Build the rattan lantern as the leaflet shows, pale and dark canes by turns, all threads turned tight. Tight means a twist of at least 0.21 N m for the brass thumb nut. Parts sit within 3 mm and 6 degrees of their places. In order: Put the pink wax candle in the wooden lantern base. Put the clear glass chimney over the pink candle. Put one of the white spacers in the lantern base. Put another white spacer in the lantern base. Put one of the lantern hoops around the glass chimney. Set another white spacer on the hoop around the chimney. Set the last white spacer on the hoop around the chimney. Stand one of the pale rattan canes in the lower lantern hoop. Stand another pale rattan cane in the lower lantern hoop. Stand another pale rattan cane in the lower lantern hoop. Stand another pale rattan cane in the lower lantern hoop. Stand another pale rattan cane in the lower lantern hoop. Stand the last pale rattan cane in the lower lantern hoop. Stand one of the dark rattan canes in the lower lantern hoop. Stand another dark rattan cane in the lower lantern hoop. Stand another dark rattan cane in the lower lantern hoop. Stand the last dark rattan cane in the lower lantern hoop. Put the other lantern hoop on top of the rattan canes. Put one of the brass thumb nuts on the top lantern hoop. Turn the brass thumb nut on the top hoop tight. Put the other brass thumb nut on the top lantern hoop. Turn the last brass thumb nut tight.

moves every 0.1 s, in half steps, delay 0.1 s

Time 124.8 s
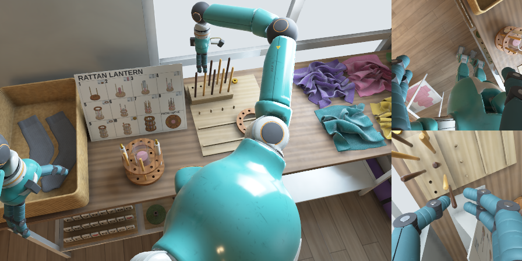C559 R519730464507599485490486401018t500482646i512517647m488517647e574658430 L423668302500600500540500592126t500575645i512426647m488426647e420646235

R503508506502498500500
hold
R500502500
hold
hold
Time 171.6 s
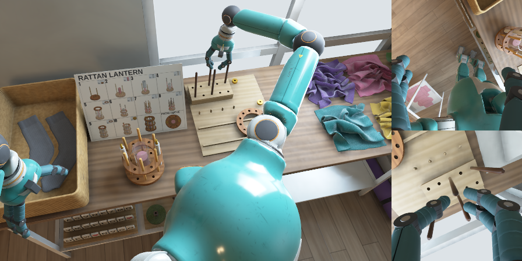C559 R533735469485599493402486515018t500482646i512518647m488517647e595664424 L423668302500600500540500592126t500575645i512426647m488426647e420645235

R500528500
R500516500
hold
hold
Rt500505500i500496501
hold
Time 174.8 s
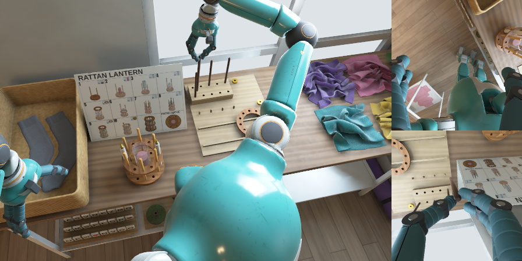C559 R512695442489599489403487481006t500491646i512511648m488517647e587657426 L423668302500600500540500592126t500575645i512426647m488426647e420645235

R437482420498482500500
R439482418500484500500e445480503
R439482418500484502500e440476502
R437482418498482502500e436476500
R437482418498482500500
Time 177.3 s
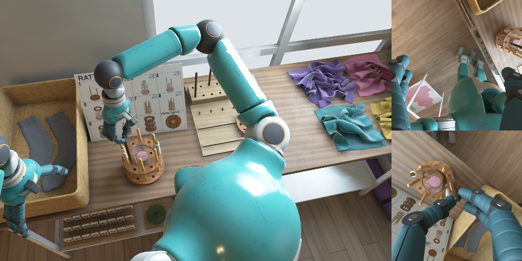C559 R453703365499599484437487424006t500491646i512511648m488517647e516649414 L423668302500600500540500592126t500575645i512426647m488426647e420645235

R500516500
R502530500
R502536498500500498500
R500534498
R500534500
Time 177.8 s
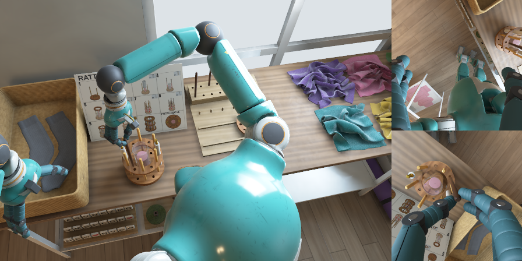C559 R453708365499599485436488424006t500491646i512511648m488517647e516652415 L423668302500600500540500592126t500575645i512426647m488426647e420646235

R500532502
R500532500
R500536500e498512504
R500550500e496516504
R502560500
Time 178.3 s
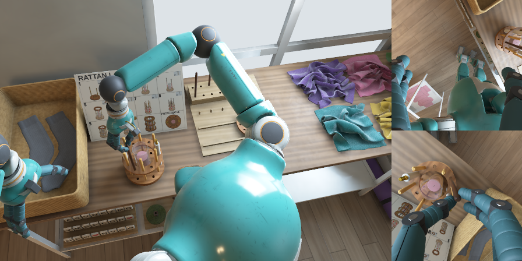C559 R453717365499599485436488424006t500491646i512511648m488517647e514656416 L423668302500600500540500592126t500575645i512426647m488426647e420645235

R500564500
R500564500
R500554500
R500540500
R500532500
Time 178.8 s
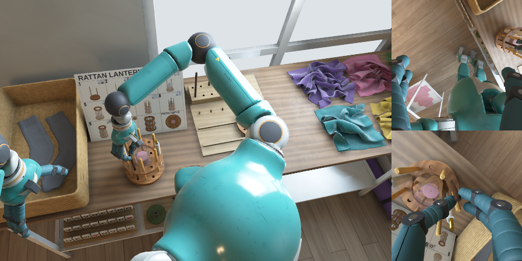C559 R453734365500599485436488424006t500491646i512511648m488517647e512664418 L423668302500600500540500592126t500575645i512426647m488426647e420645235

R500526500
R500516500e498502500
hold
hold
Rt500499500i500498499
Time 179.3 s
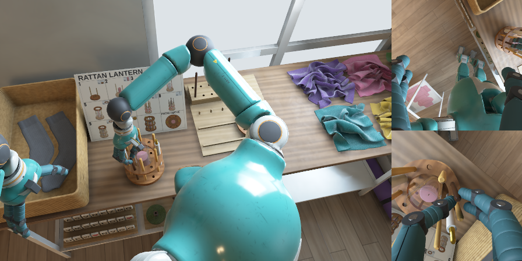C559 R453740365499599485436488424005t500491646i512511648m488517647e511667418 L423668302500600500540500592126t500575645i512426647m488426647e420646235

Rt500499500i500499500
Ri500501500m500501500
R500494502t500499500i500502500m500503500
R502468504t500497500i500503500m500504500
R507444513500498500500t500496500i500504500m500505500
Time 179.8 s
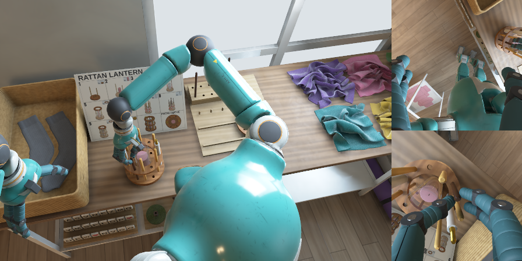C559 R453739366500599485436488424009t500489646i512512648m488518647e511666418 L423668302500600500540500592126t500575645i512426647m488426647e420646235

R523440536500494500500t500493500i500506499m500503500
R536448564500488500500i500504499m500499500e561476530
R545466581500486500500i500502499m500496500e571486535
R548480587500484500500m500495500e575496535
R552486589500484498500e575504533
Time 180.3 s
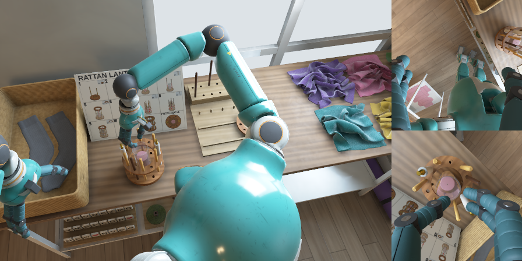C559 R460725378500599485442488419020t500482646i512518647m488521647e524660424 L423668302500600500540500592126t500575645i512426647m488426647e421645235

R550484589500484500500i500499500e576502527
R550486589500484500500e572502523
R552486589500484500500e569502517
R552486591500484498500e565502512
R550482589500484500500
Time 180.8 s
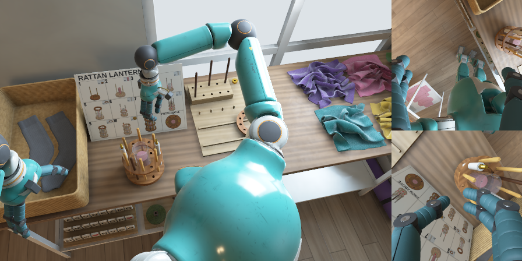C559 R475722403503599484455487411018t500482646i512517647m488517647e545661431 L423668302500600500540500592126t500575645i512426647m488426647e420646235

R550488589500484498500
R548486589502484500500
R550486589502484500500
R550484589500484500500e542496498
R550484589500484500500
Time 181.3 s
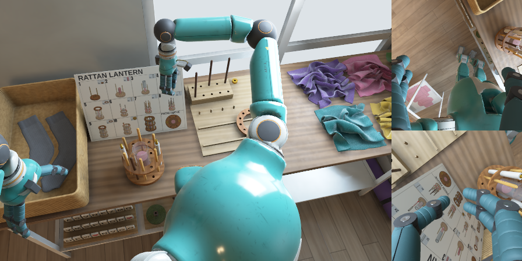C559 R490717427505599485469487406018t500482646i512517647m488517647e561663433 L423668302500600500540500592126t500575645i512426647m488426647e420645235

R550486589500484500500
R550486589502484500500
R550488589502484498500
R550498587500482498500
R545516579500480500500
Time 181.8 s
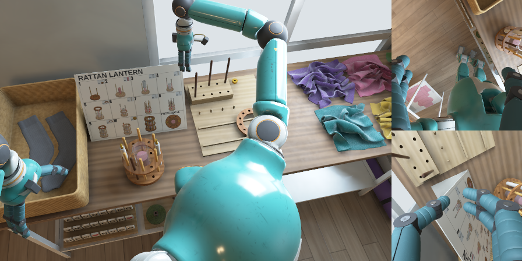C559 R504713452507599486484487402018t500482646i512517647m488517647e568663432 L423668302500600500540500592126t500575645i512426647m488426647e420645235

R529552553502482500500e502512504
R512582523502484500500
R501578506502488500500
R500558500500494500500
R500532500
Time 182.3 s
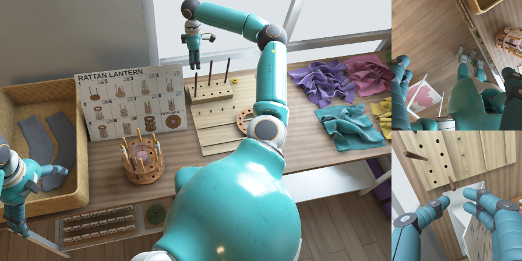C559 R511728464510599487499487401018t500482646i512517647m488517647e569668434 L423668302500600500540500592126t500575645i512426647m488426647e420646235

R500514500
R500504500502498500500
R498502500
hold
R500500500
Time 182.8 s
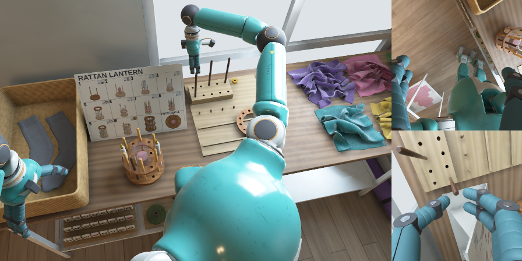C559 R511732464510599488501487401018t500482646i512517647m488517647e569670434 L423668302500600500540500592126t500575645i512426647m488426647e420645235

hold
hold
R500516500
R498530500
R500534498
R500528500
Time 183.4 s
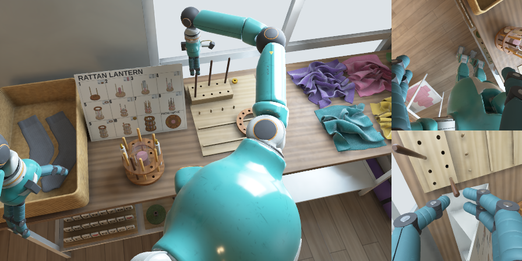C559 R511736464510599488501487401018t500482646i512517647m488517647e568671434 L423668302500600500540500592126t500575645i512426647m488426647e420645235

R500516500
hold
hold
Rt500505500i500496501
hold
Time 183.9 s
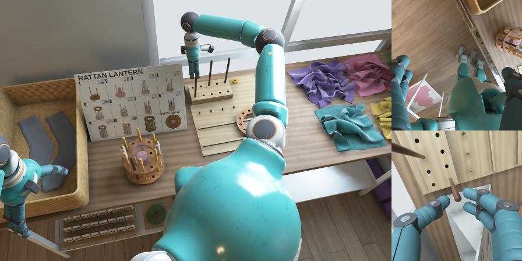C559 R511740464510599488501487401018t500482646i512517647m488517647e568672435 L423668302500600500540500592126t500575645i512426647m488426647e420645235

Rt500506500i500496500
Rt500506499i500494499
hold
Ri500496499
Rt500503500i500494499
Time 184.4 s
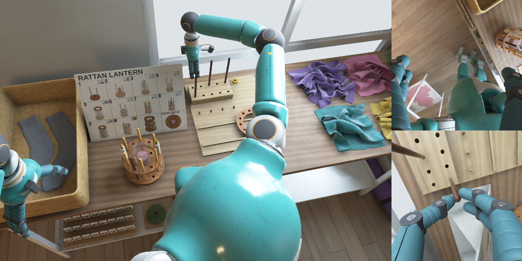C559 R511740464510599488501487401008t500489646i512511647m488517647e568672435 L423668302500600500540500592126t500575645i512426647m488426647e420645235

Rt500505499i500494498
Rt500506499i500493498
Rt500507498i500492497
Rt500507497
hold
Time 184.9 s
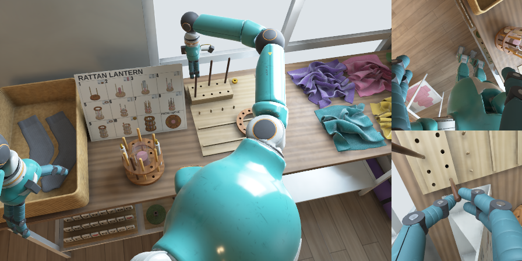C559 R511739464510599488501488401005t500491646i512510648m488517647e568672435 L423668302500600500540500592126t500575645i512426647m488426647e420645235

R500494500
R500468500
R500436500
R500414500e501466492
R500400500500496500500
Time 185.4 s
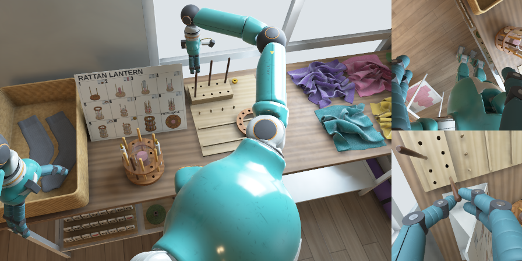C559 R511730464509599488500488401005t500491646i512510648m488517647e569670434 L423668302500600500540500592126t500575645i512426647m488426647e420645235

R500394500500494500500
R500396500498494500500
R500396500498492498500
R500394498500492498500
R498398498500494500500e471458489
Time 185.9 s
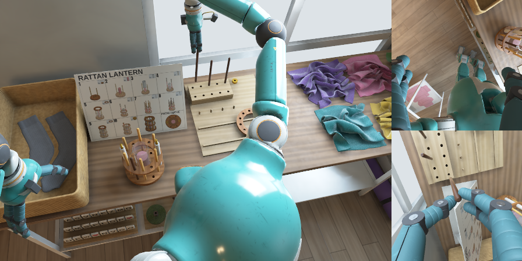C559 R511701464510599487507487401005t500491646i512510648m488517647e566661432 L423668302500600500540500592126t500575645i512426647m488426647e420645235

R498404498500494500500e472436477
R493406485500492498500e473418465
R487408467500490498500e478414458
R475430441502490500500e489436465 Le502498498
R466456418502492500500e502460476
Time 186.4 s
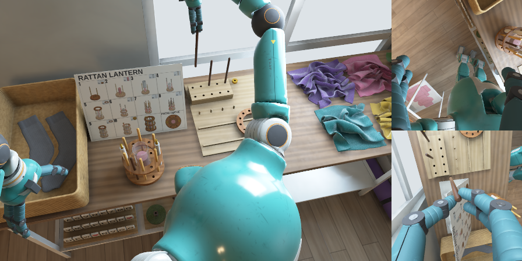C559 R509675458511599488514487402005t500491646i512510648m488517647e559644425 L423667302500600500540500592126t500575645i512426647m488426647e420645235

R461490408500492498500e501484490
R459496406500492500500e507486489
R459506404498494500500e497486490
R459508402498494502500e491484489
R459510404498494502500
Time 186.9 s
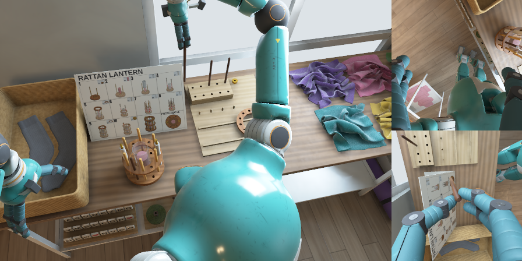C559 R498673433512599490521487403005t500491646i512510648m488517647e559636420 L423668302500600500540500592126t500575645i512426647m488426647e421645235

R457506404500492500500
R457508404500492500500
R459508404498494500500e465482483
R459508404498494500500e460476476
R459508404498492502500e456474472
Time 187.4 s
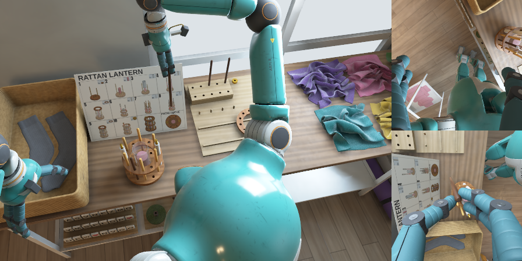C559 R486675406513599491528488405005t500491646i512510648m488517647e552632417 L423668302500600500540500592126t500575645i512426647m488426647e421645235

R459506404498492502500
R457508404500494500500
R457510405500494500500e445484465
R459510406498492500500e447484461
R464526412498492500500e447494467
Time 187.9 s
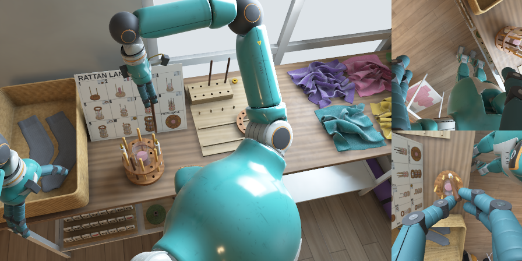C559 R474677379514599492535488407005t500491646i512510648m488517647e538626408 L423668302500600500540500592126t500575645i512426647m488426647e421645235

R467548425500492502500e452500473
R478578452500492502500e461512490
R492590481498492502500e477522510
R498588498498494500500e480528518
R500564502e487520513
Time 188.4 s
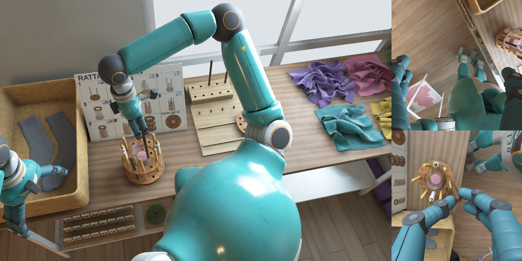C559 R468695365514599493542487410005t500491646i512510648m488517647e525628403 L423668302500600500540500592126t500575645i512426647m488426647e421645235

R500538500
R500518500
R500506500
hold
hold
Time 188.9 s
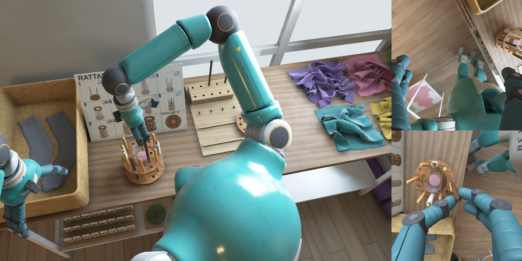C559 R468703365514599493542488410005t500491646i512510648m488517647e523631405 L423668302500600500540500592126t500575645i512426647m488426647e421645235

hold
R502514500
R502530500
R502536502
R502534502502500500500
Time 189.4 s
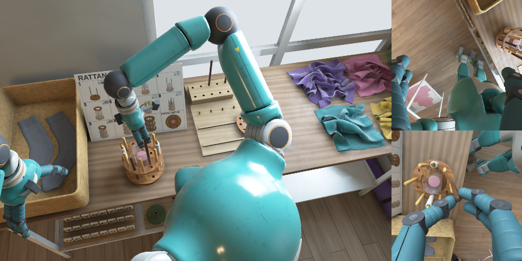C559 R468707365514599493542487410005t500491646i512510648m488517647e522632406 L423668302500600500540500592126t500575645i512426647m488426647e421645235

R502532500e494506501
R500532500e488506497
R500534500e490510501
R500538500e488514503
R500544500e488514503
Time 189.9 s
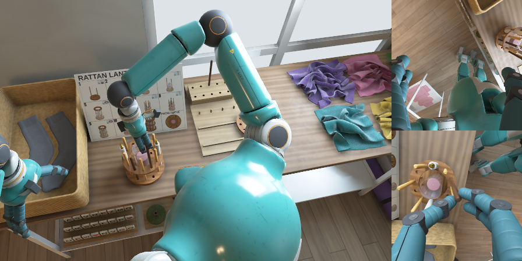C559 R468716366514599494542488410005t500491646i512510648m488517647e520635406 L423668302500600500540500592126t500575645i512426647m488426647e420645235

R502564500e478524504
R500566500
R498560500
R500552500
R502542500
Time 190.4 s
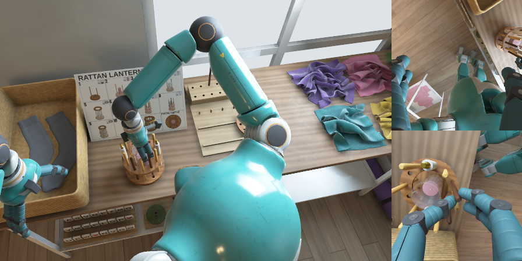C559 R468733366514599494542488410005t500491646i512510648m488517647e514641407 L423668302500600500540500592126t500575645i512426647m488426647e421645235

R500532500
R500526500e490508497
R500514500
R500504500
hold
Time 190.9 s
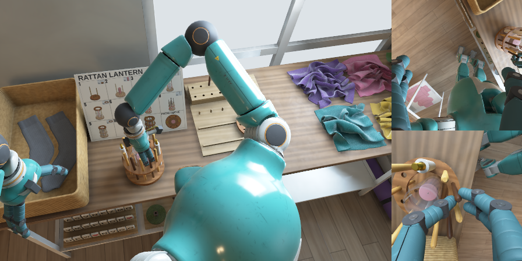C559 R468740366514599494542488410005t500492646i512510648m488517647e511645408 L423668302500600500540500592126t500575645i512426647m488426647e421645235

hold
Rt500499500i500499499
Rt500499500i500499500
Rt500499500i500501500m500502500
R500494500t500498500i500503500m500503500
R502470502t500497500i500504500m500505500
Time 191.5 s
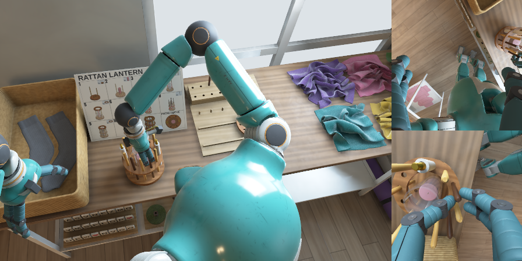C559 R468740366514599494542488410008t500490646i512512648m488518647e511645408 L423668302500600500540500592126t500575645i512426647m488426647e421645235

R503444508t500492499i500507499m500505500
R515432530500502500500i500505499m500502500e547468512
R527434553i500502499m500498500e564472524
R537456572500504500500m500495500e575486537
R542480584500504498500e574502543
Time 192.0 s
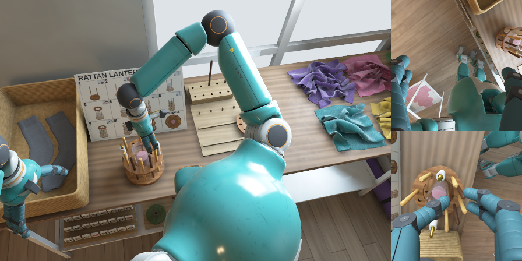C559 R472724374513599494541489409020t500482645i512518647m488521647e522639411 L423668302500600500540500592126t500575645i512426647m488426647e421645235

R544494591500504498500e571508539
R543494593500504500500e577508535
R546496589500504500500e575512531
R546498589500506500500e572516527
R545498593e568518523
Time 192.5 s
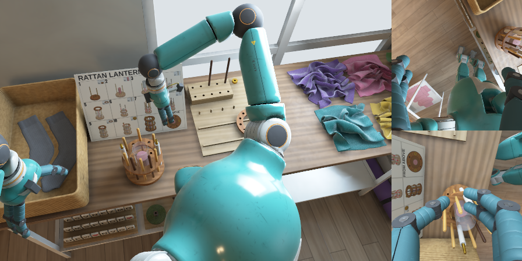C559 R485722399513599492537488408019t500481645i512518647m488517647e543641421 L423668302500600500540500592126t500575645i512426647m488426647e421645235

R546500591500504498500e563518518
R544498591500504498500e557516513
R544496589502504500500
R546498591502506500500
R546498591
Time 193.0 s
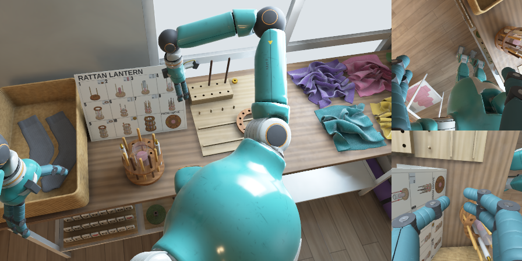C559 R497722424513599491533488406019t500481645i512518647m488517647e561646426 L423668302500600500540500592126t500575645i512426647m488426647e421645235

R546498591500504498500e536514503
R546496591500504498500e528510501
R544496591500504500500e524512502
R544500589502506500500e518514504
R546496591502506500500
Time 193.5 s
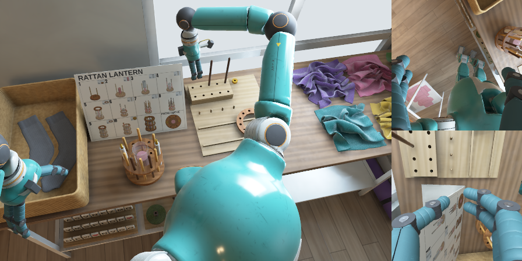C559 R510721449513599490528487405019t500481645i512518647m488517647e570651428 L423668302500600500540500592126t500575645i512426647m488426647e420645235

R546498589
R544498589500504500500
R544502589502506500500
R539522580e477512510
R534542569500502498500
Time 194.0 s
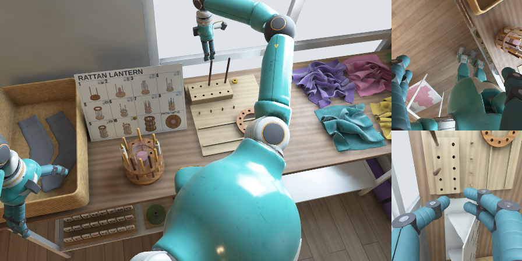C559 R523721473512599489524487404019t500481645i512518647m488517647e571655429 L423668302500600500540500592126t500575645i512426647m488426647e421645235

R520550542
R508550517502502500500
R500530504
R500512500e506514505
R500504500
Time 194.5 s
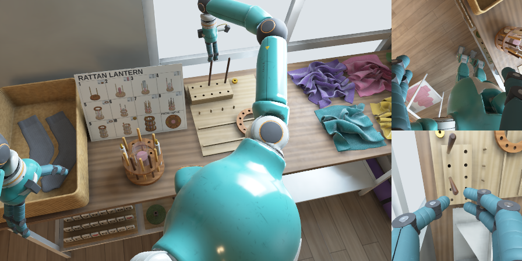C559 R527732481512599489522487403019t500481645i512518647m488517647e567660432 L423668302500600500540500592126t500575645i512426647m488426647e421645235

hold
R498502500
hold
hold
hold
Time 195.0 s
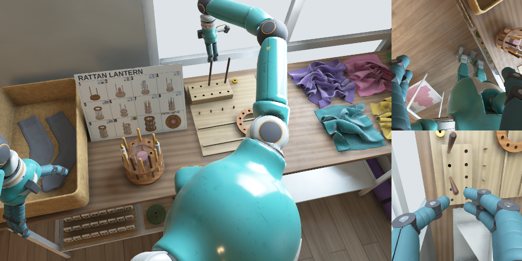C559 R527733481512599490522487403019t500481645i512518647m488517647e567661432 L423668302500600500540500592126t500575645i512426647m488426647e421645235

R500516500
R500530500
R500534500
R500528500
R500516500
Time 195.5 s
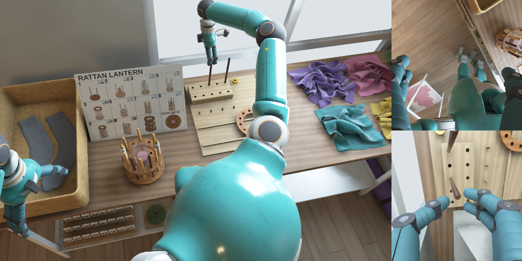C559 R527738481512599490522487403019t500481645i512518647m488517647e567663433 L423668302500600500540500592126t500575645i512426647m488426647e421645235

hold
R500500500
hold
Rt500504502i500496501
hold
Rt500505501
Rt500507499i500495500
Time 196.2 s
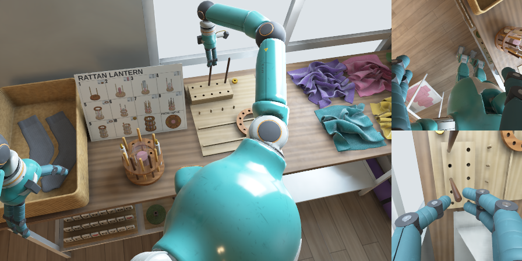C559 R527740481512599490522487403015t500484647i512515648m488517647e567664433 L423668302500600500540500592126t500575645i512426647m488426647e421645235

Ri500494499
hold
Rt500502499i500495499
Rt500504499i500493498
Rt500505498i500492497
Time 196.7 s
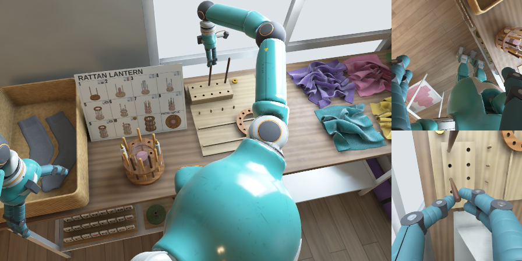C559 R527740481512599490522487403007t500489646i512511648m488517647e567664433 L423668302500600500540500592126t500575645i512426647m488426647e421645235

Rt500506498i500492497
Rt500507497
hold
hold
R500468500
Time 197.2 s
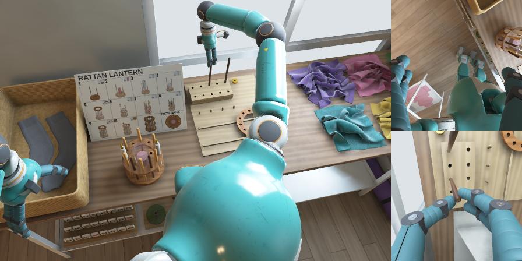C559 R527740481512599490522487403006t500491646i512510647m488517647e567664433 L423668302500600500540500592126t500575645i512426647m488426647e421645235

R500434500
R500410500500498500500e503468490
R500400498500494500500e499464490
R498394498500490500500e497466490
R500396500500490498500e489474493
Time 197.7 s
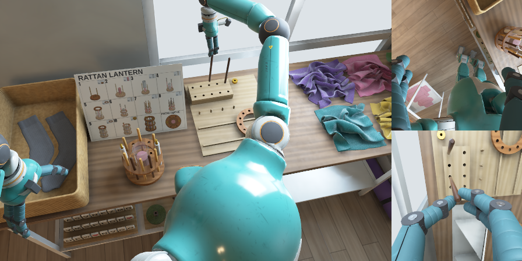C559 R527722481512599490525487404006t500491646i512510648m488517647e568658431 L423668302500600500540500592126t500575645i512426647m488426647e421645235

R500396500498490498500e481472490
R500394500500490500500e479468488
R500398498500490500500e471468489
R498398498500490498500
R494408495500490498500
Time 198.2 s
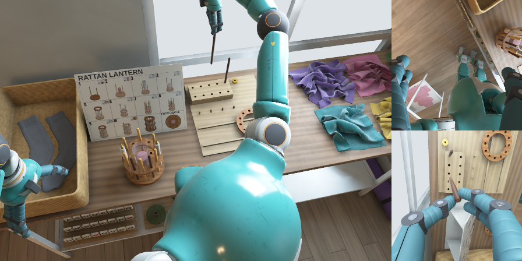C559 R527693481512599491534487407006t500491646i512510648m488517647e563650428 L423668302500600500540500592126t500575645i512426647m488426647e421645235

R491424491498492500500e455468484
R486430483500492500500e458456476
R470434461500488498500e471448467 Le498504504
R452446439500488498500e489450463
R439478428500488498500e506468476
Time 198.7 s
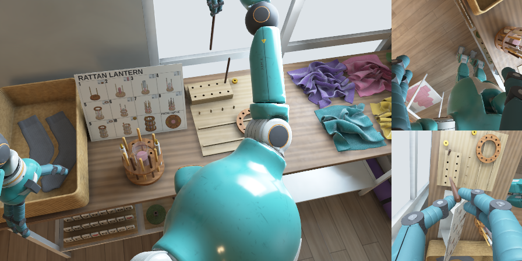C559 R523671476513599492543487410006t500491646i512510648m488517647e553639422 L424667302500600501540500592126t500575645i512426647m488426647e421645235

R435490422500488500500
R435504422500490500500
R433506419500492502500
R431506419498490502500e489484485
R431508419498490500500e478482482
